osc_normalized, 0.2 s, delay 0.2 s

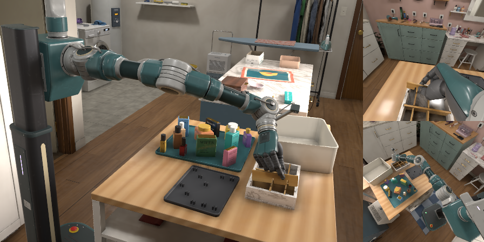R 202 -864 95, -2 -53 -85, -99 -8 7, 0, tips 16 40 124, 17 54 126, 7 45 62, -10 43 56, -22 42 51. Base. Camera -724 -1141 618, 76 54 -37, 59 -80 4

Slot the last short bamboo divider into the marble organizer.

[0.003, 0.003, -0.027, 0.092, 0.020, 0.020, 1.00, 0.000, 0.000, 0.000, 0.000, 0.000, 0.000, 0.000, 0.000, 0.000, 0.000, 0.000, 0.000, 0.000, 0.000, 0.000, 0.000, 0.000, 0.000]
